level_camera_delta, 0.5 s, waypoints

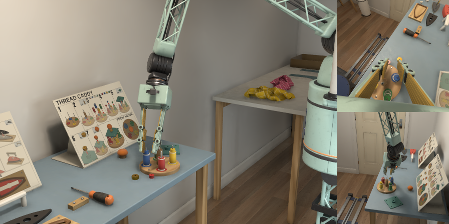R -81 601 1510, -13 85 -50, -97 1 25, 37. Base. Camera 713, 0 29 96, 100 1 0

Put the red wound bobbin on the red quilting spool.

R510544458523505494500 B500500500
